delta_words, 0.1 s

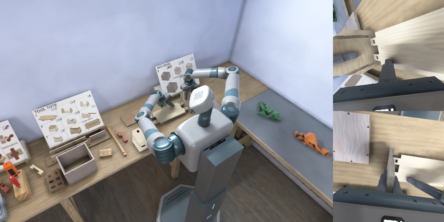R 215 1361 1507, 0 100 0, -85 0 -53, 12. L 94 1430 1484, 56 76 34, -65 65 -40, 0. Base. Camera 2342, 2 71 70, 100 -3 0

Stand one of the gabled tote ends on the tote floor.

R left 1 near 2 tipaway 0 close 12 L down 3 tipaway 0 B500500500
